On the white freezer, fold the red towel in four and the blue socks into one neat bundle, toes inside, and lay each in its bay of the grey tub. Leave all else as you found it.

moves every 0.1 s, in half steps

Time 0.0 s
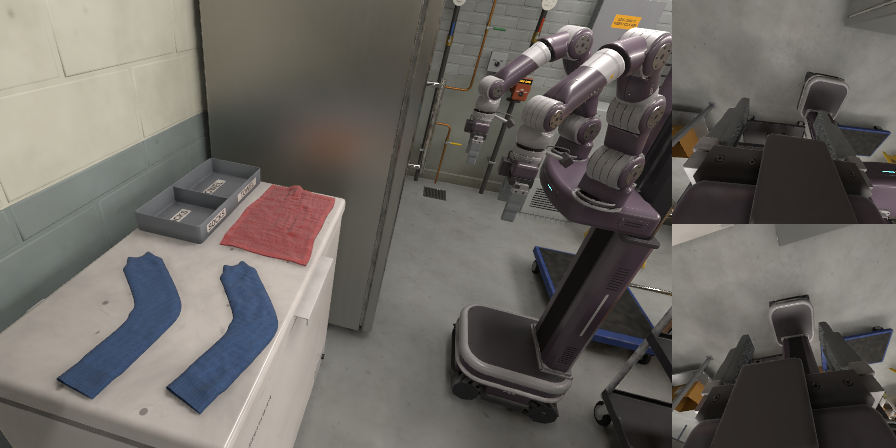C533 R629615556500600500527500596094e685520569 L615606448500600500528500596094e670515474

R501498501 L501498501
R503492500 L501492501
R503478500e500482500 L504478502e500482500
R503464503e500464500 L504462502e500464500
R503456503e500458500 L504454502e500458500
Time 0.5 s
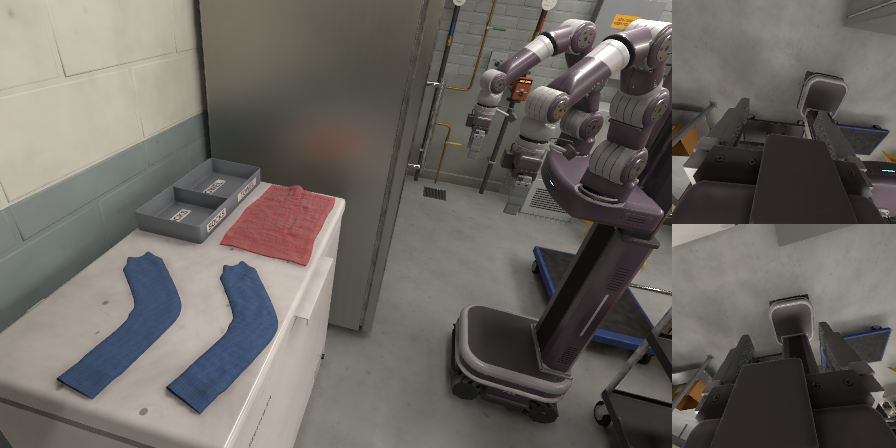C533 R629609556500600500527500596094e686516569 L615600448500600500528500596094e671511474

R504458502e500460500 L503456503e500460500
R503464500e497462500 L501464501e496462498
R501480501e496478498 L503480500e496476498
L503494500
hold
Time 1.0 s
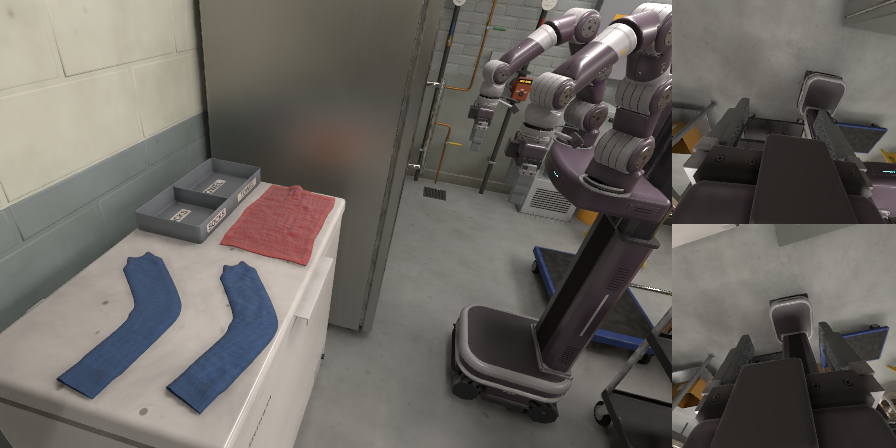C533 R628603556500600500527500596094e685509569 L615594448500600500528500596094e670503474

hold
R504498502
hold
B502502500
B505505500
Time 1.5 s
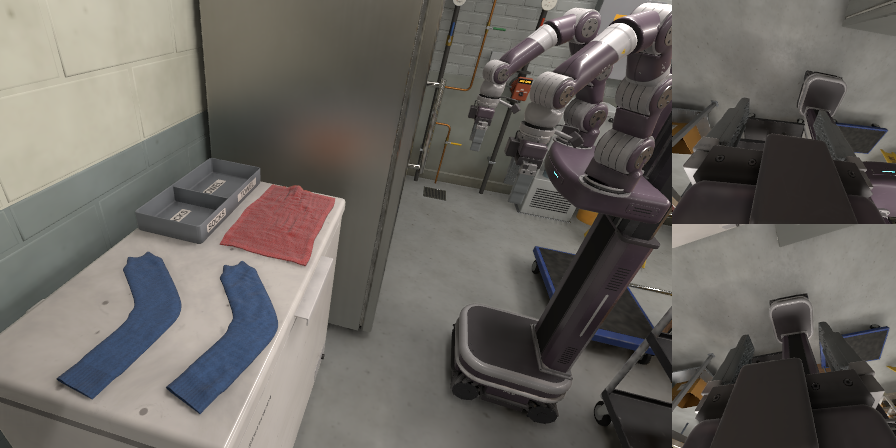C533 R628603555500600500527500596094e685509569 L615594448500600500528500596094e670503473

B510510501
B516516501
B521521501
B525525502
B528529502
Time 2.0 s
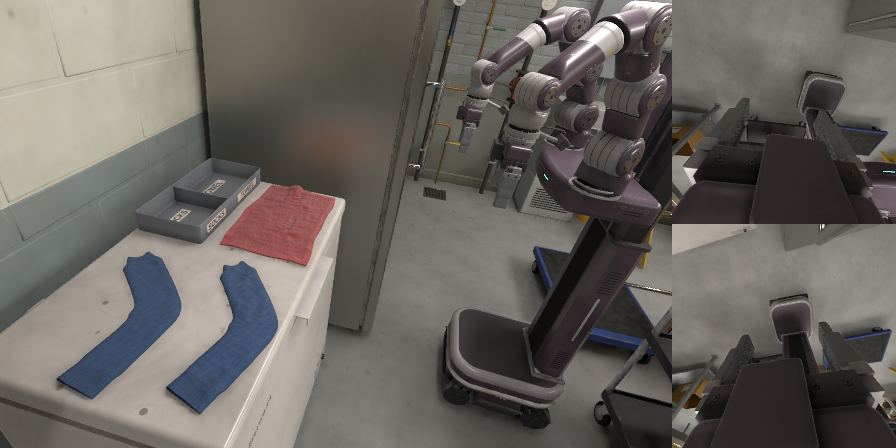C533 R615603547500600500526500596094e673509562 L602594439500600500527500596094e659503467

B532533502
B536536503
B540540503
B543543503
B545545503
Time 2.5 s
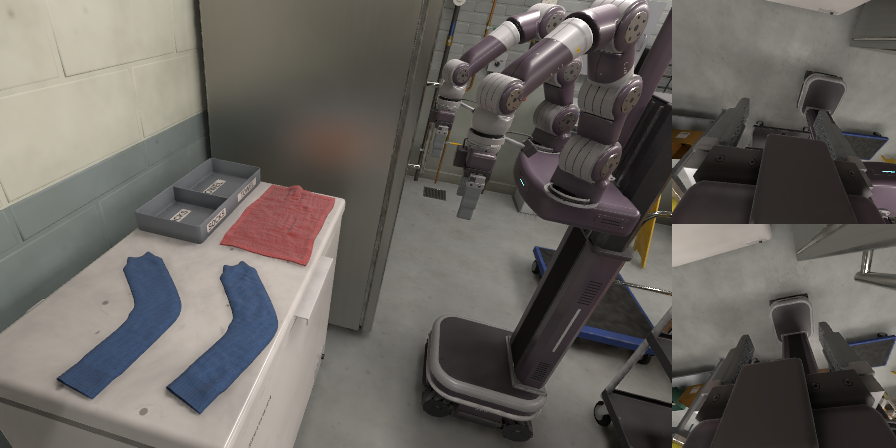C533 R588603531500600500525500597094e647509547 L576594423500600500526500597094e634503451

B547546503
B548548503
B549550503
B550550503
B550550503
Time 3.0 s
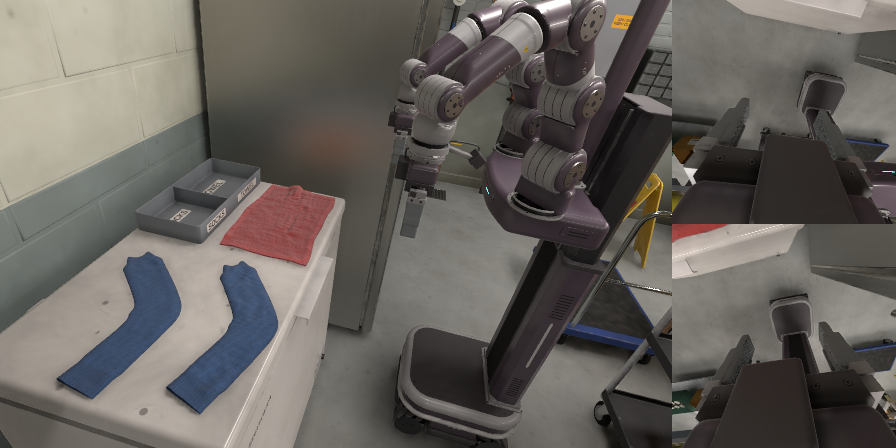C533 R557603512500600500524500597094e614509527 L547594404500600500525500597094e601503432

B549550504
B548549504
B547547503
B545545503
B543543503
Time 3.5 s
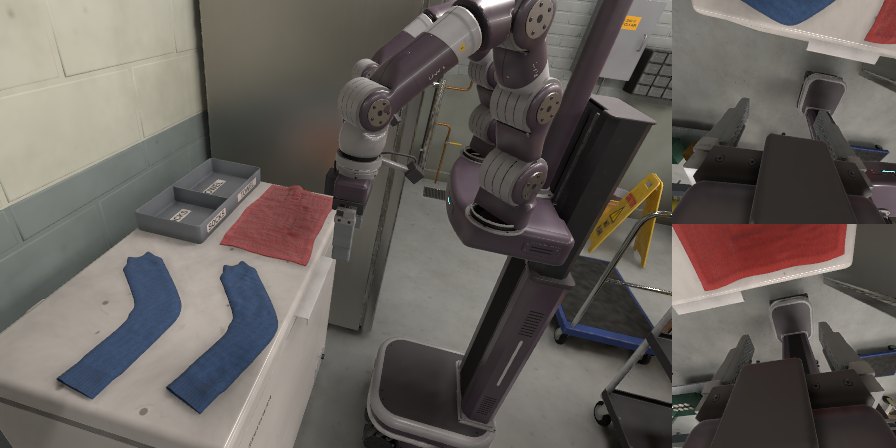C533 R525603491500600500523500597094e581509507 L516594383500600500524500597094e570503411

B540539502
B537536502
B532533502
B528529502
B525525502
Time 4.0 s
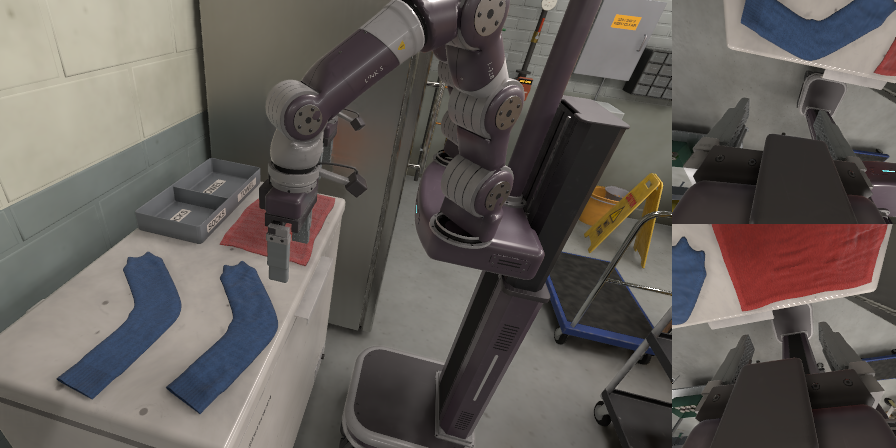C533 R499603475500600500522500598094e558509492 L491594367500600500523500597094e547503397

B520520502
B516516501
B511511501
B506506500
hold
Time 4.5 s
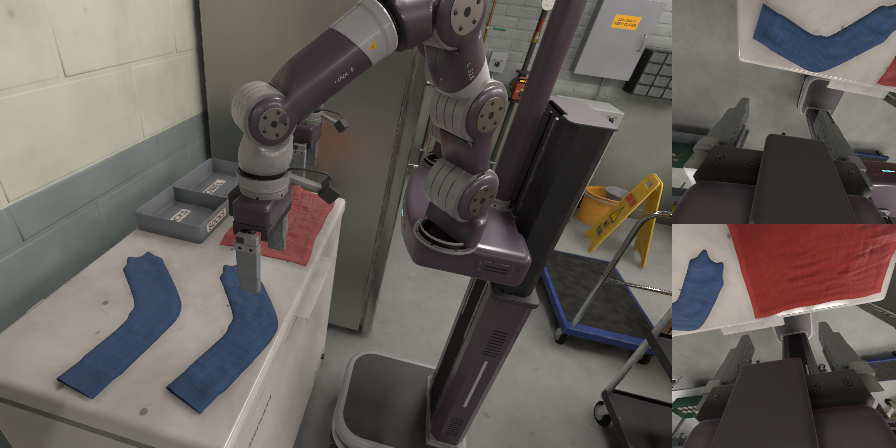C533 R491603470500600500522500598094e548509486 L483594361500600500523500597094e538503391

hold
hold
hold
hold
hold
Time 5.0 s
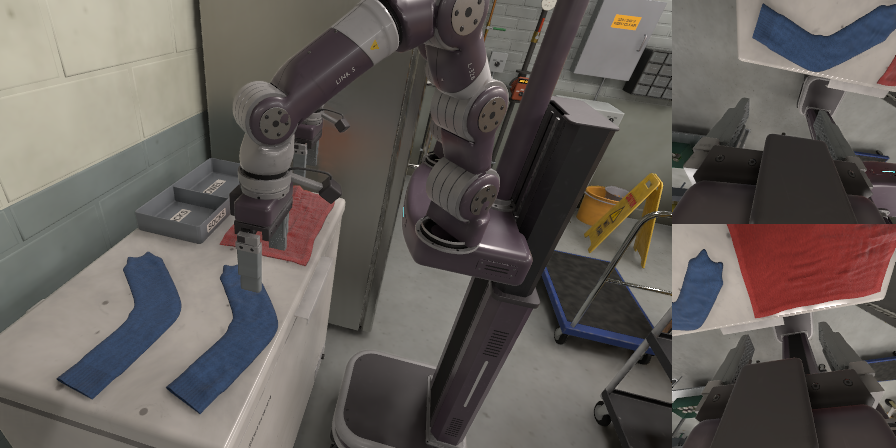C533 R491603470500600500522500598094e548509486 L484594362500600500523500597094e538504390

hold
hold
hold
hold
R506508513500504500500 L503508516500496500500
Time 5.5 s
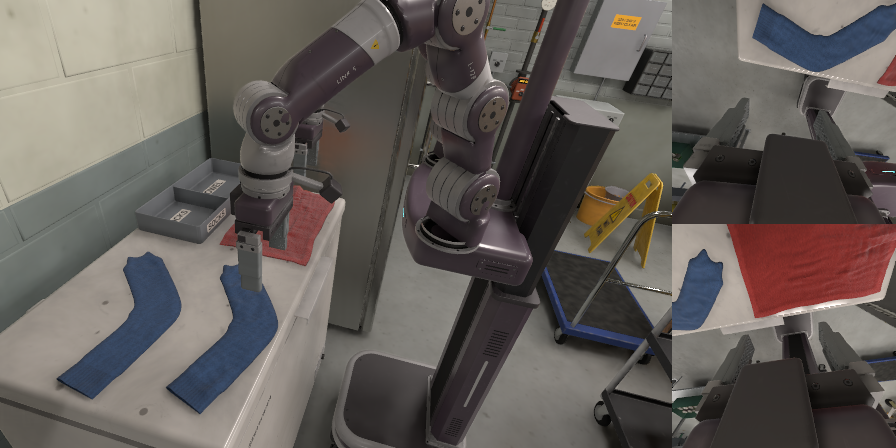C533 R492603470500600500522500598094e548509486 L484594362500600500522500598094e538503390

R511518530499510501492 L507520534500492500493
R518530551497516503500 L513532556501486501500
R525540566497520503494 L514542573504480502494
R527548575499524501500 L515548583504478502500
R527550578499526501493 L515554586503478500495
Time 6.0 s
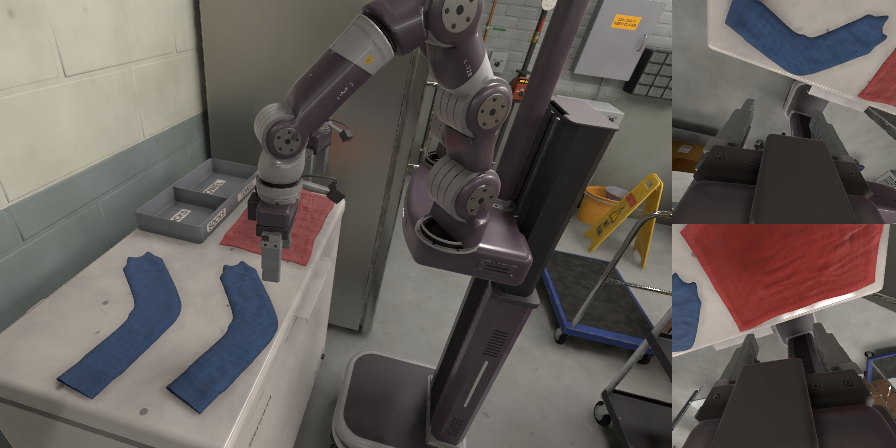C533 R497615487498600498540503592073e548509493 L487606380499600502506498600076e537503395

R528552579497528503500 L514556587503478500500
R530552581497528503494 L514556587504476502494
R530554581499528501500 L515554589504476502500
R530554581500526503493 L516554590504476502494
R528552579498526504500 L516556587506476500500
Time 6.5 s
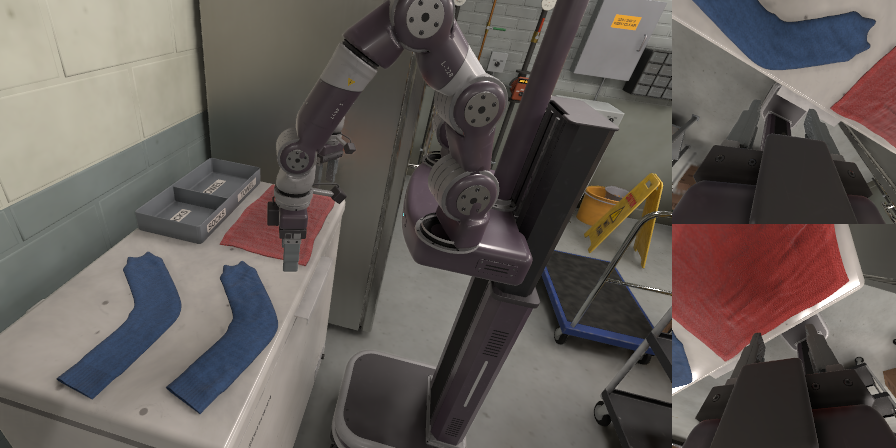C533 R504630509495600495562507578060e544513504 L490622404498600504483496598064e532507403

R530552581497528503494 L516556587506476500495
R530554581499528501500 L514556587505476503500
R528554579499526501494 L514556587505476503494
R527550575500526503500 L514556587506476500500
R526546568500524503500 L514554587506476500495
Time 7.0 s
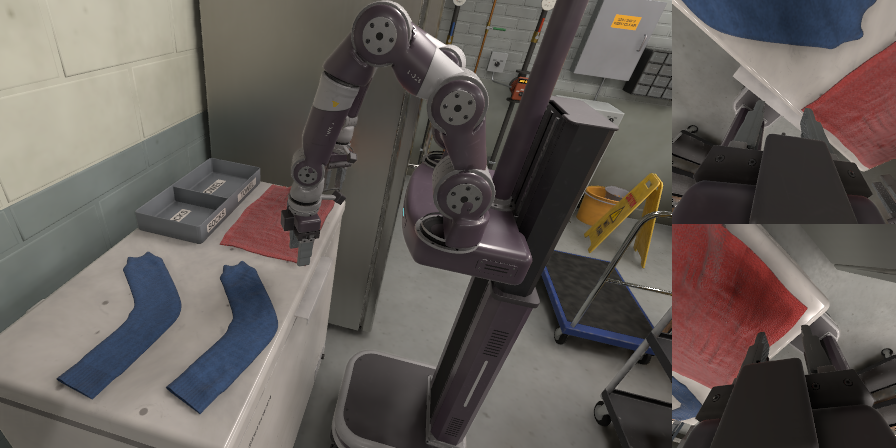C533 R512645530492599494580510559048e540523520 L494638428497600507460493592048e522515416

R520536552499518501500 L512552583504478502500
R514524536500512500500 L513548577504480502500
R508510517 L508536560504484502500
R503502503501502501497 L506524540504490502500
R502498496501500501497 L502510520
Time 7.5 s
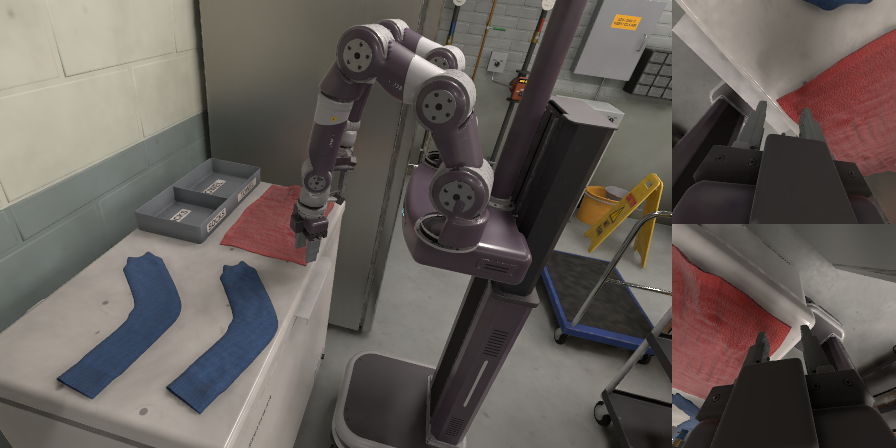C533 R514649537491599494584511553045e541528527 L497649444494600508448490585048e518525430

L500500506503498500497
R501498499 L499496501503500500497
L500498500500500500500
hold
hold
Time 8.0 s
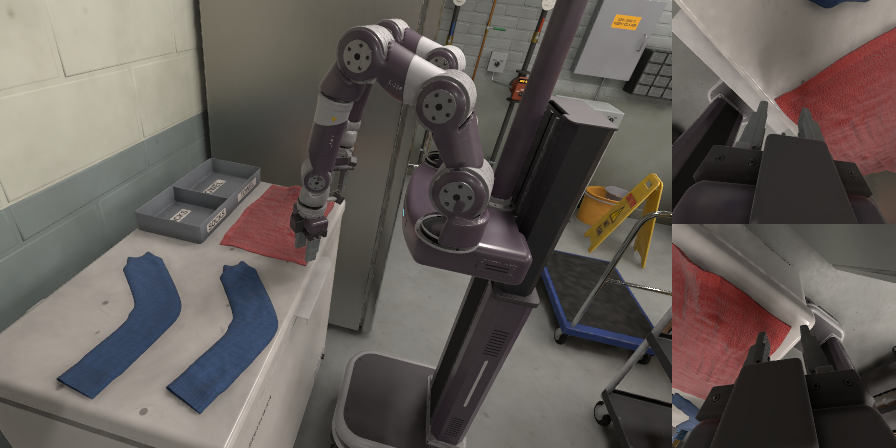C533 R514649537491599494584511553045e541528527 L496649445495600508447490584045e518526431

L501498499
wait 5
R503496497 L503498497
hold
hold
hold
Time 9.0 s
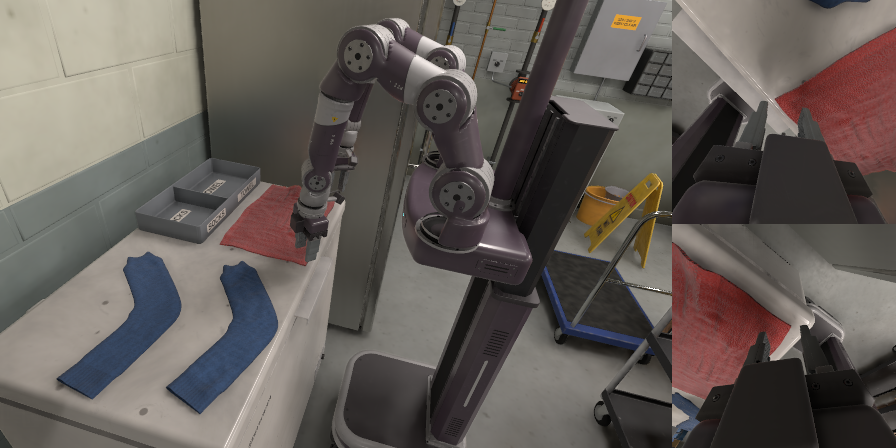C533 R514649537491599494584511553045e541527527 L497649445495599508447490584045e518525431

R501510499 L501510499
R502522496 L500520497
R500528497501500499500 L500526497
R502530496 L502530496501500501500
R502528496 L502528496
